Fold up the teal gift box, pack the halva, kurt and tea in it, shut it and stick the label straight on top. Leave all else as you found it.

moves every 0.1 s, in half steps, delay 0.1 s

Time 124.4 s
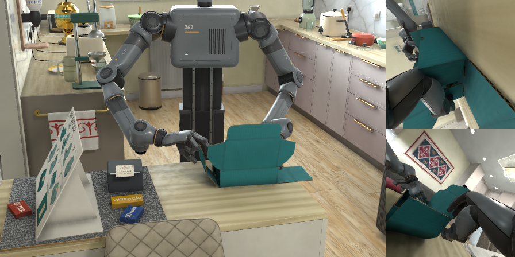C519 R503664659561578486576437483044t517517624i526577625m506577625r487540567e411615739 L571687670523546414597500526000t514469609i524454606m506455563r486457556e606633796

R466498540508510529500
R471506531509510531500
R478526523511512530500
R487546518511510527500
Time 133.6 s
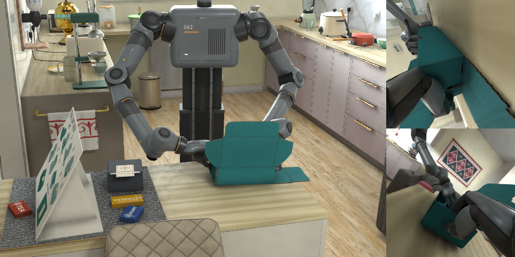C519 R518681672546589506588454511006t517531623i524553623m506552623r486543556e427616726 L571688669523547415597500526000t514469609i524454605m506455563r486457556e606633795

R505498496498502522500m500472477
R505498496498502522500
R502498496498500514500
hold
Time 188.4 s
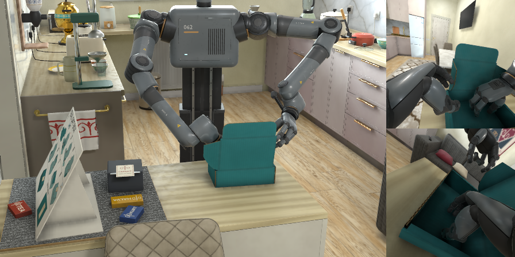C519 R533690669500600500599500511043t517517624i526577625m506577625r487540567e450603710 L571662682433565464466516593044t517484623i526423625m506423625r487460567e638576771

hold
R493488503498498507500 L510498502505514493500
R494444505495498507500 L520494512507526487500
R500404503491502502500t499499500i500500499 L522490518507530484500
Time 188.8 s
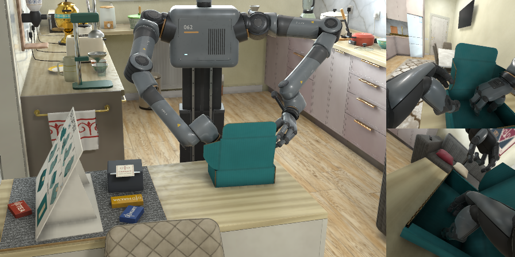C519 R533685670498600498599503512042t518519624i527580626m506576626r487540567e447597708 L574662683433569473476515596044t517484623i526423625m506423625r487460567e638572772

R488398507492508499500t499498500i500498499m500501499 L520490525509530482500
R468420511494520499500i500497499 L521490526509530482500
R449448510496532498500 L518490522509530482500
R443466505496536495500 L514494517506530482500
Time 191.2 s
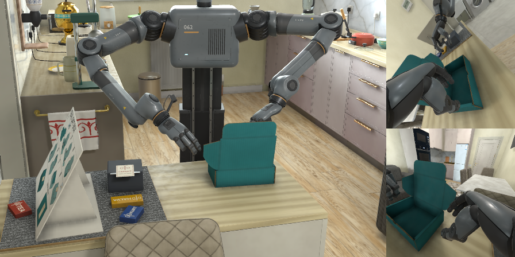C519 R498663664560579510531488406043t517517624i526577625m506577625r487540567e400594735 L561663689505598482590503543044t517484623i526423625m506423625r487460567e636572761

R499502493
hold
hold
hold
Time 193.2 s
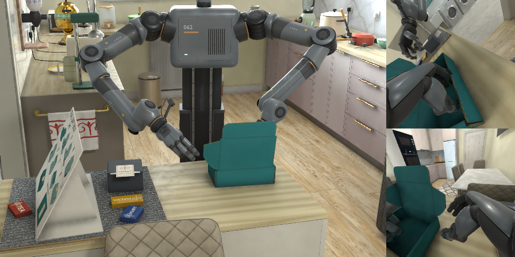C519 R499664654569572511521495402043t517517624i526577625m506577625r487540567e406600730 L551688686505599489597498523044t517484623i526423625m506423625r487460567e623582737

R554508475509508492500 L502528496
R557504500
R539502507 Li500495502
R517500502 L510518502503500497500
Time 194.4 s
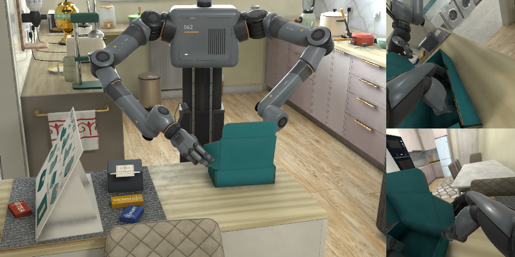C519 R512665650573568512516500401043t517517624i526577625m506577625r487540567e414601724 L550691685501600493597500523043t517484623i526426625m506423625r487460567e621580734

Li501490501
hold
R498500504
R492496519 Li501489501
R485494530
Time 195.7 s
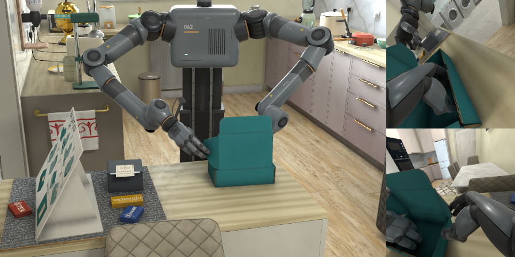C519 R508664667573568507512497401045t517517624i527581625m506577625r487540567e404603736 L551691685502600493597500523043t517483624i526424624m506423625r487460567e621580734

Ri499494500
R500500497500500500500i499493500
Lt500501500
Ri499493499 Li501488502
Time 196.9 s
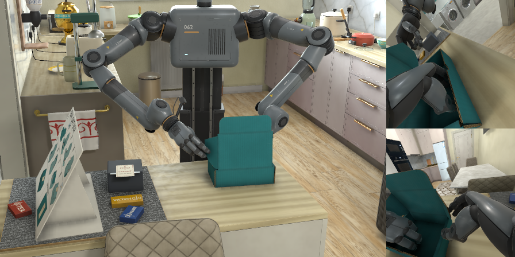C519 R510665667574568502509494401042t517517624i526575625m506577625r487540567e404607738 L551691685501600493597500523043t517484624i526424625m506423625r487460567e621580734

R554498510479522496500
R555496494478524495500i500498499 Li501485501
R553498480478524495500i500500499
R549502471479524496500i500501500e564558510 Li501485500
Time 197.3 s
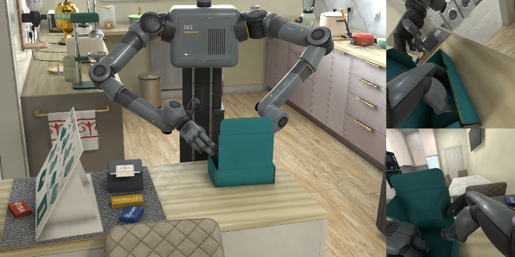C519 R522664667573564476489476404041t517517624i526572623m506577625r487540567e414623744 L551691686501600493597500523043t517483624i526424625m506423625r487460567e621580734

R542506463481522495500i500503501
R537512460482520497500i500504502
R534518460485518497500i500505501
R528516467487514497500
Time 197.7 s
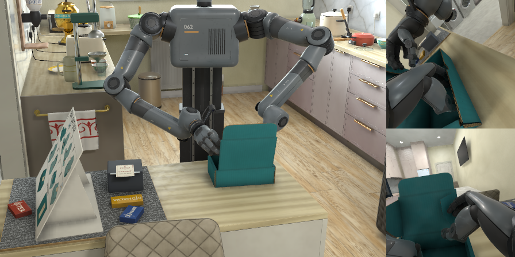C519 R530666659570557456474463411042t517517624i526575625m506575624r487540567e428632744 L551691686502600493597500523043t517483624i526423624m506423625r487460567e621580734

R515510480m500502501 Lt500501500
Rm500503501
Rm500504501
Rm500505501
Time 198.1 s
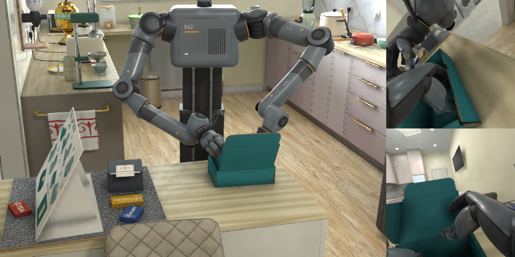C519 R531667657568555452471461413042t517517624i526577624m506574624r487540567e432633744 L551691686502600493597500523043t517483624i526423624m506423625r487460567e621580734

Rm500505502 Li501486501
Rm500506502
hold
R491500502506496501500m500506502 Li501487501
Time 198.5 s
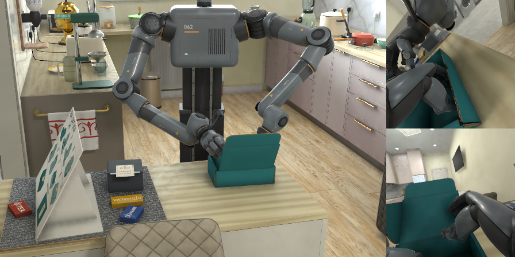C519 R531667658568556453471461412043t517517624i526577624m506575624r487540567e432633744 L551691686502600493597500523044t517484624i526423625m506423625r487460567e621580734

R475492520514486502500m500507501e450480502
R457488532520478502500m500506501e423462503
R446488538521476504500e414450502
R443490538522474505500m500499500
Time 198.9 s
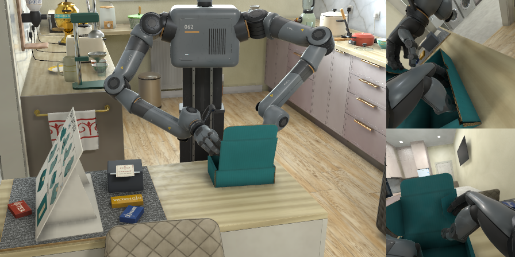C519 R524664665572561469483471406045t517517624i526577624m506581626r487540567e418626745 L551691686501600493597500523044t517484624i526423625m506423625r487460567e621580734

R441494532524474504500m500496499
R449496523520480502500
R472498510
R493500501503496500500
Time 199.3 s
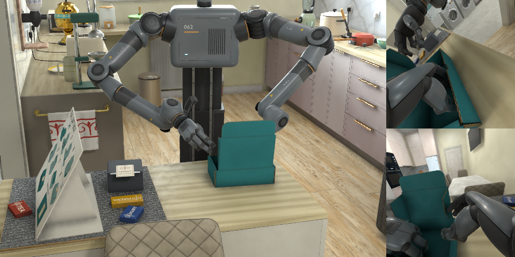C519 R514663671574565486497483401044t517517624i526577624m506577625r487540567e406615745 L551691686501600493597500523044t517484624i526423625m506423625r487460567e621580734

R500502497
hold
hold
R478488502506494513500 L505478509492498493500
R457474507511488527500 L508434517485496491500
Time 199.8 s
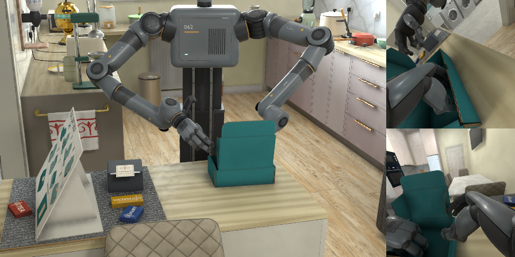C519 R513662672572568489500485401044t517517624i526577624m506577625r487540567e404611743 L551689687503600491597499523049t517484624i527414626m506423625r487460567e623580737

R448464509512486531500 L513402513483494495500i500504500
R449462510512486531500 L521400519487492497500i499511499
R449460500511486532500e491368461 L535408518493484501500i499511499
R453456484508486532500e504370463 L550420514498476504500i499507499
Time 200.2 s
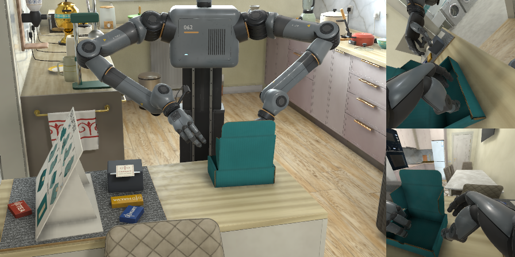C519 R501654673555584502512495401044t517517624i526577624m506577625r487540567e398582733 L556669690506598482595500531046t517484624i527420625m506423625r487460567e633572753

R459450456504490533500 L560438508502470506500t500499500
R463446435501492533500 L562454504505468506500
R471444426498494530500 L564464503508466507500
R476444419494494528500 L562464501508466507500
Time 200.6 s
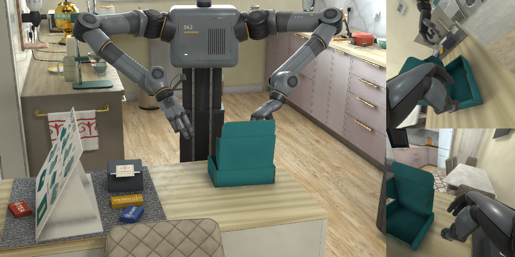C519 R493644663537593506518499402044t517517624i526577624m506577625r487540567e403559727 L568658691505599486587503550044t517483624i526423625m506423625r487460567e637562766

R476444419494494528500 L556462496505466506500
R476444419494496528500 L547456488504466505500
R476444419494496525500e551442477 L537452476505466503500
R478444418494496525500e552448479 L527446463507466505500
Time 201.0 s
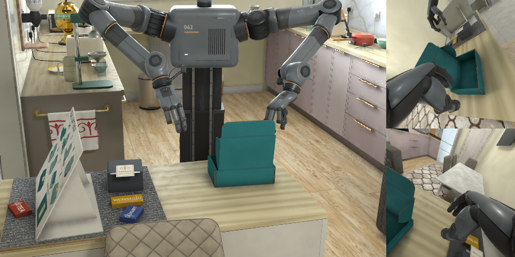C519 R487632645517598504522500403044t517517624i526577624m506577625r487540567e413546721 L580649689504600491570503571044t517483624i526423624m506423625r487460567e637555775

R478444418493496526500e552460479 L518442452505466506500
R478450425494496525500e549470481 L510438446504468505500
R486468454497498515500 L508436442504466502500
R496490485 L505434442504466502500
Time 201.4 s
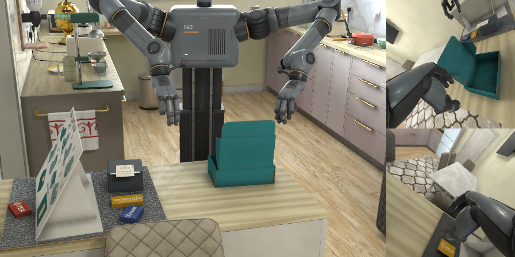C519 R482620628499600500525501403044t517517624i526577624m506577625r487540567e422539717 L583634677502600497547502589043t517483624i526423624m506423625r487460567e636554772

L505434442504466505500
L503440449504468505500
L502462468501480502500
L501488489500494500500
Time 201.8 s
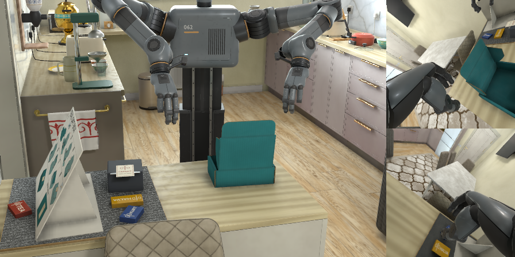C519 R481620628499600500525500403044t517517624i526577624m506577625r487540567e423539717 L584622666500600500526500597043t517483624i526423624m506423625r487460567e635554767

hold
hold
hold
hold
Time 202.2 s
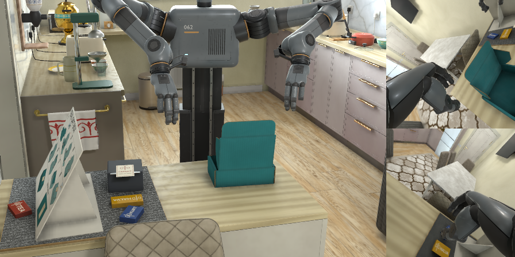C519 R482620628499600500525500403044t517517624i526577624m506577625r487540567e423539717 L584622666500600500526500597043t517483624i526423624m506423625r487460567e635554767

R498500501
R497500503
hold
hold
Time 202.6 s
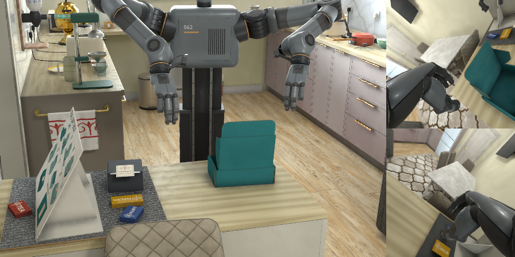C519 R481620628499600500525500403044t517517624i526577624m506577625r487540567e422539718 L584622666500600500526500597043t517483624i526423624m506423625r487460567e635554767

hold
Rt500499500i500501501
R500500500t500493501i501508502m500504501r500499505
Rt500482501i502517502m500514502r500501524
Rt500475499i502524499m500524501r499527549
Rt500477497m500525499r496554549
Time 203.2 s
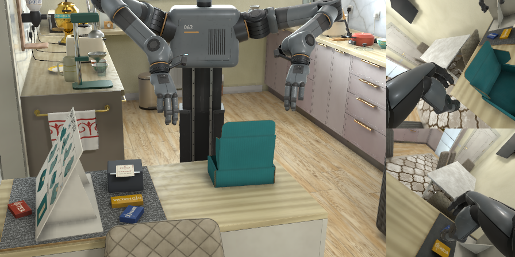C519 R481620628499600500525500403066t517505625i527590627m506586626r487538581e422539718 L584622666500600500526500597043t517483624i526423624m506423625r487460567e635554767

Ri501512497r495564529
Rr497538508
Rr498518498
Rr499508498
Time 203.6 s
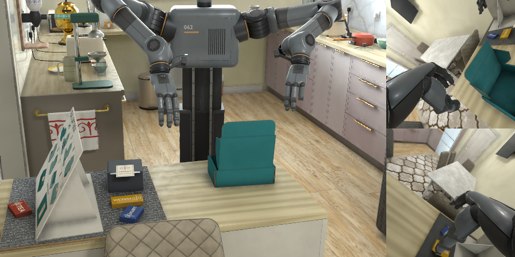C519 R481620628499600500525500403096t517488622i529605624m506607625r483600623e422539718 L584622666500600500526500597043t517483624i526423624m506423625r487460567e635554767

R486516496t500505501i499494501m500495499r500498499
R464544488500504500500t500510502i499489501m500489500r501490500
R449564482500506500500t500512502i499489501m500488500r501488500
R442570480500506500500t500514501i499488500m500487500r501489500
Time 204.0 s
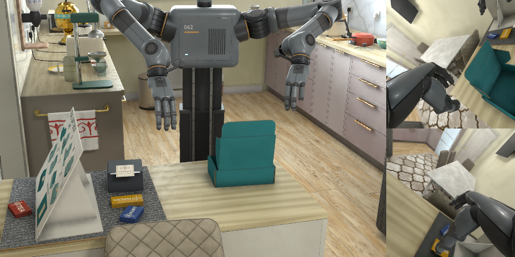C519 R476626627499600500524500403088t517494624i528597625m506599624r483597621e421544716 L584622666500600500526500597043t517483624i526423624m506423625r487460567e635554767

R442570480499506498500t500510500i500495500m500489500r500496500e491536492
R444568481499506498500t500507499i500496500m500495500r500496500
R447566481500506500500t500501499i500497500m500497500r500497500
R447568481500506500500t500498500i500499500
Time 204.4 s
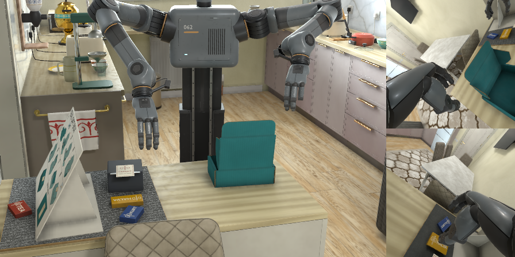C519 R463641622499600500519500402066t517506624i527590625m506588625r484589621e419552715 L584622666500600500526500597043t517483624i526423624m506423625r487460567e635554767

R445568480498506501500t500505500i500495500m500497500
R444568478498506501500t500502500i500499500m500499500
R456552484499504498500t500506500i500498500m500499500
R479524494t500499500i500501500m500501500
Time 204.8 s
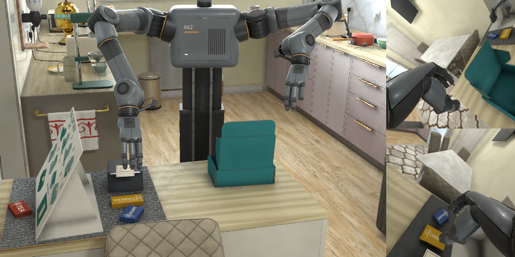C519 R451657617499600500515500401061t517508624i527586625m506586625r484587621e419562713 L584622666500600500526500597043t517483624i526423624m506423625r487460567e635554767

Re503500497
hold
hold
hold
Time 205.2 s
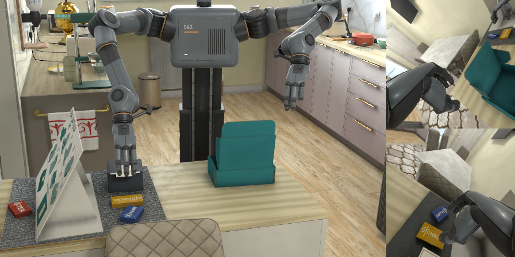C519 R450658617499600500514500401063t517508624i527587625m506587625r484587621e419562712 L584622666500600500526500597043t517483624i526423624m506423625r487460567e635554767

R492540493507494502500e523524484
R485578491513488503500e541548475
R491582495510490502500
R496568498504494502500
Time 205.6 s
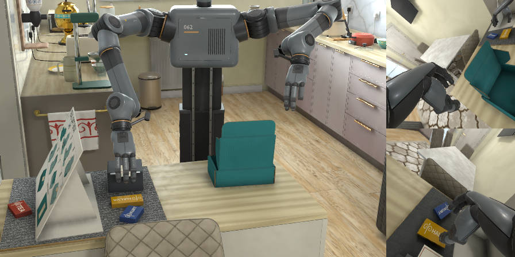C519 R448668616498600505520506402063t517507624i527587625m506587625r484587621e426570709 L584622666500600500526500597043t517483624i526423624m506423625r487460567e635554767

R497558503
R498552507500500500500
R496544511
R496536511e497530505
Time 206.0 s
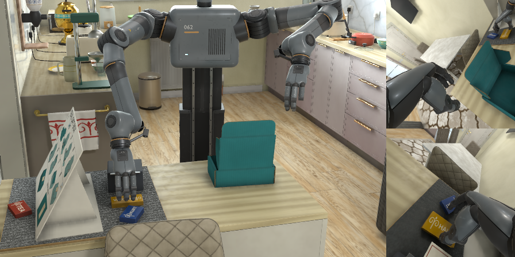C519 R448682618497600507521507403063t517507624i527587625m506587625r484587621e428579708 L584622666500600500526500597043t517483624i526423624m506423625r487460567e635554767

R496532508
R498530504
R501518502
hold
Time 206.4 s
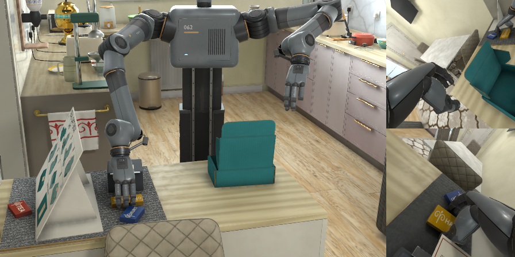C519 R447687619497600506521506402062t517507624i527585625m506586624r484587621e428584709 L584622666500600500526500596043t517483624i526423624m506423625r487460567e635554766

hold
Rt500499500
Rt500503500i500498500m500498500r500498500
R503508503t500505500i500496500m500495500r500496500
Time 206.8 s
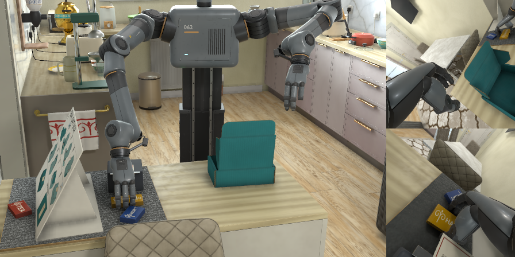C519 R447688619498600505521506402062t517507624i527585625m506586624r484587621e428584709 L584622667500600500526500596043t517483624i526423624m506423625r487460567e635554766

Rr500496500
Rt500504500i500495500m500495500r500495500
Rt500504500m500495500r500495500
Rt500504500i500495500m500495500r500495500
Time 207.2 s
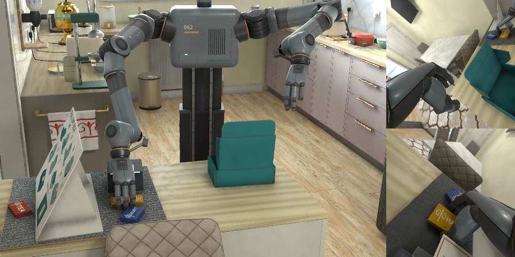C519 R447688618498600506521506402053t517512624i527582625m506581624r484582621e428585709 L584622666500600500526500597043t517483624i526423624m506423625r487460567e635554767

Rt500504500m500495500r500495500
Rt500499500m500501500r500495500
Ri500495500m500501500r500495500
Rr500499500
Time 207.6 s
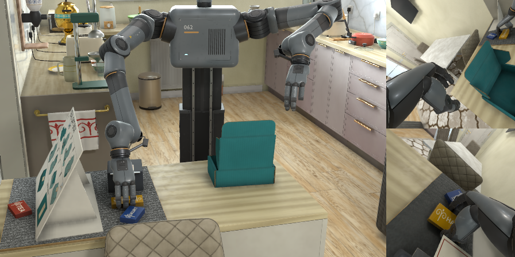C519 R447688618498600506521506402052t517512624i527581625m506579625r485576621e428585709 L584622666500600500526500597043t517483624i526423624m506423625r487460567e635554767

hold
Rt500504500i500499500m500499500r500499499
Rt500508499i500496499m500498499
Rt500512499i500494499m500497499
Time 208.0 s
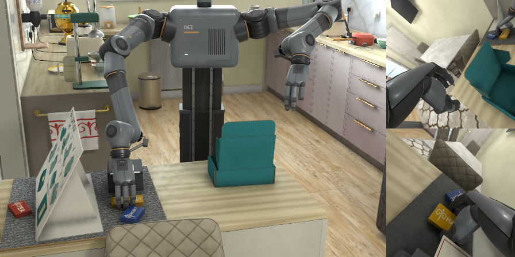C519 R447688618498600506521506402049t518514624i527581625m506578624r485576621e428585709 L584622666500600500526500597043t517483624i526423624m506423625r487460567e635554767

hold
Rt500510499i499493500m500495500
hold
hold
Rm500495499
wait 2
R502482499
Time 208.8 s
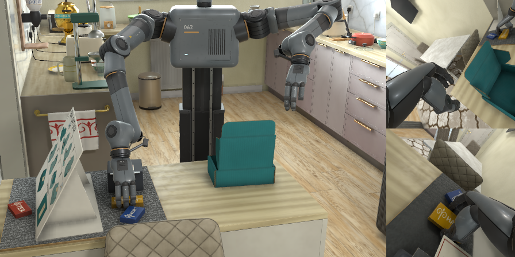C519 R447688619497600506521506402047t518515624i526579625m506578625r485577621e428585709 L584622666500600500526500597043t517483624i526423624m506423625r487460567e635554767

R503460495
R504444489
R504444492
R503444495
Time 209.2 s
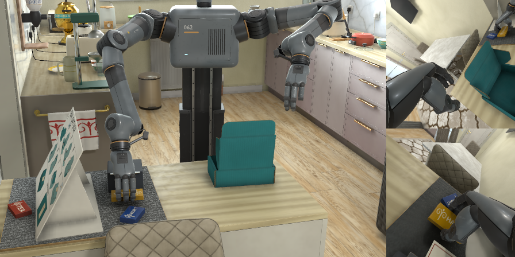C519 R448678617497600506521507403047t517515624i526579625m506578625r485577621e426578709 L584622666500600500526500597043t517483624i526423624m506423625r487460567e635554767

R502440496
R500428497e484446505
R504416505e482434509
R522426534e469434519
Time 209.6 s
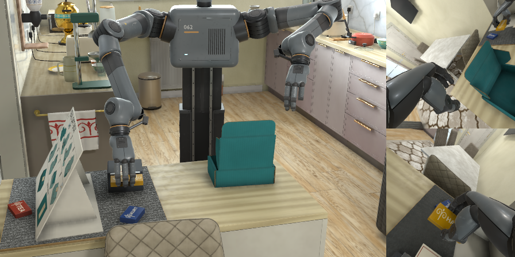C519 R449660617497600506521507402047t517515624i526579625m506578625r485577621e422566711 L584622666500600500526500597043t517483624i526423624m506423625r487460567e635554767

R538450567e457444532
R549474586500502500500e454466535
R554496595
R557506596502502499500
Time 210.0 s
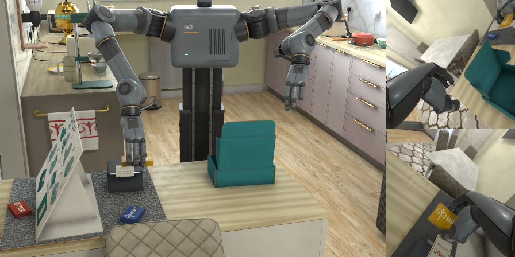C519 R459656634497600506520507402047t517515624i526579625m506578625r485577621e412559718 L584622666500600500526500597043t517483624i526423624m506423625r487460567e635554767

R557508593502502499500
R558508594502502499500
R558506594502502499500e483510514
R557506596500502500500e492508506
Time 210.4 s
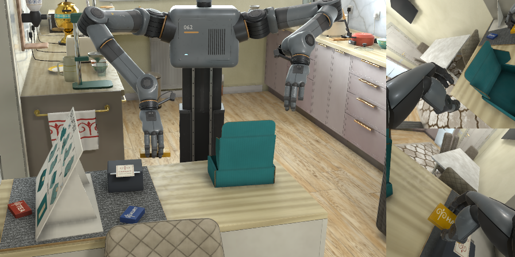C519 R473657657498600506518507402047t517515624i526579625m506578625r485577621e407561722 L584622666500600500526500597043t517483624i526423624m506423625r487460567e635554767

R557506596500502500500e500512500
R557506593502502499500e500514497
R557508590502502499500e511516488
R565508587
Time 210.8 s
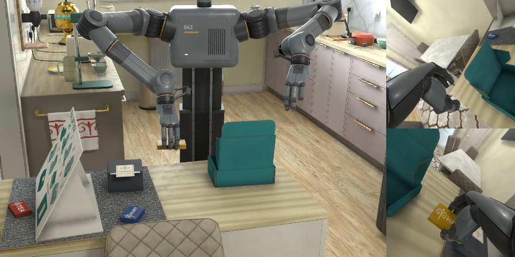C519 R486659677498600506516506402047t517515624i526579625m506578625r485577621e407564722 L584622666500600500526500597043t517483624i526423624m506423625r487460567e635554767

R574506579
R587506561503502500500
R596504543e579530444
R604504527500500500500e589528448
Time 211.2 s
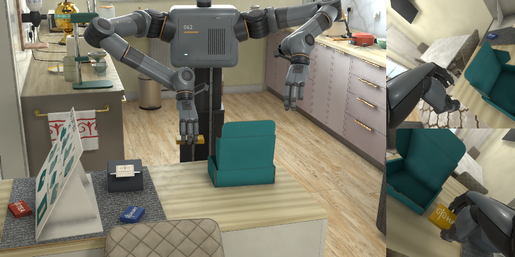C519 R503660689498600507515507401047t517515624i526579625m506578625r485577621e419571712 L584622666500600500526500597043t517483624i526423624m506423625r487460567e635554767

R608504519e597530455
R608504513e599528464
R607506506e601526472
R605508493e603524481
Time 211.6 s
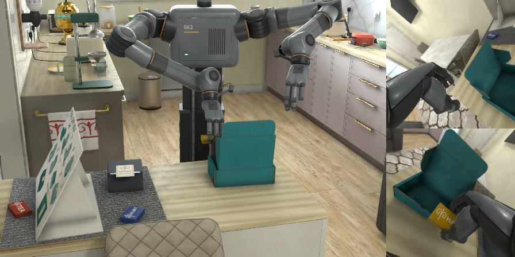C519 R530662691498600507515507401047t517515624i526579625m506578625r485577621e441577704 L584622666500600500526500597043t517483624i526423624m506423625r487460567e635554767

R603510478e595524490
R602512464e591524498
R591512457e581520504
R554506472e552510504
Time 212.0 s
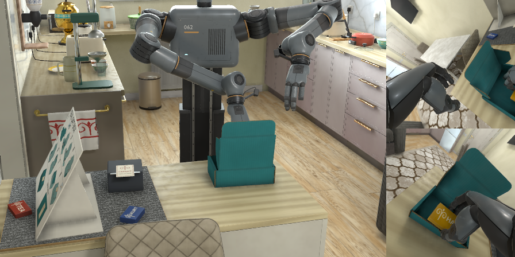C519 R551665683498600508515508401047t517515624i526579625m506578625r485577621e462582703 L584622666500600500526500597043t517483624i526423624m506423625r487460567e635554767

R515500490e514502502
hold
hold
hold
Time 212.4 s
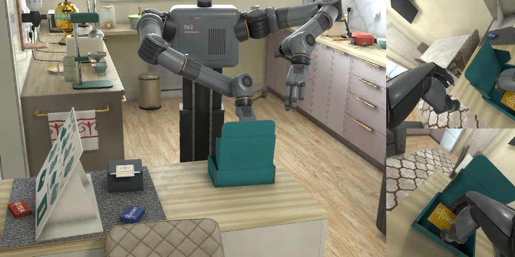C519 R552665683498600507515507401047t517515624i526579625m506578625r485577621e464582703 L584622666500600500526500597043t517483624i526423624m506423625r487460567e635554767

hold
R503530482
R505558468
R504562476
